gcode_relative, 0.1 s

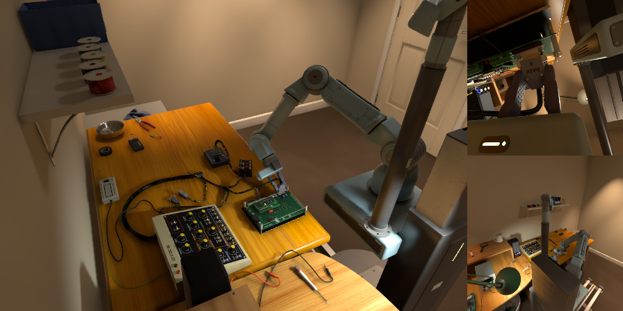R 275 344 68, -76 -14 -63, 6 -99 14, 27. Camera -519 902 896, 74 -33 -58, -42 -91 -2

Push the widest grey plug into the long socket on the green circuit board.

G91 G1 X-0.3 Y-1.2 Z-1.3 A1.7 B0.0 C0.0 S0.4
